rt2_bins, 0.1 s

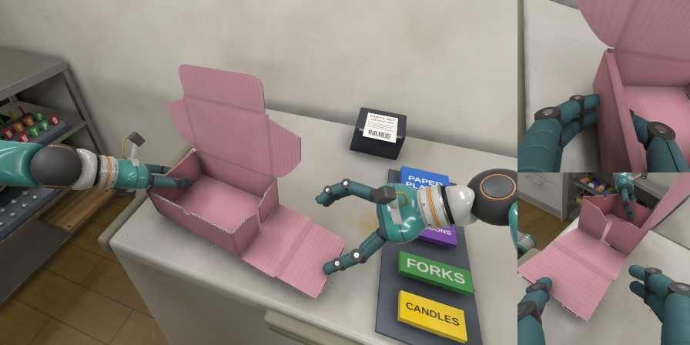R 529 -171 865, 0 83 -56, 89 26 38, 99, tips 0 -75 145, 12 40 147, -12 41 147. L 580 146 820, 63 -56 -54, -45 -83 35, 5, tips 0 10 142, 12 -12 145, -12 -13 144. Base. Camera 193 -158 1269, 70 24 -68, 32 -95 0

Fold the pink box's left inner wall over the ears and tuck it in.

0 128 125 129 124 119 137 77 128 128 128 128 125 128 128 125 128 127 128 128 129 128 131 254 128 128 128 128 128 128 128 128 128 128 128 128
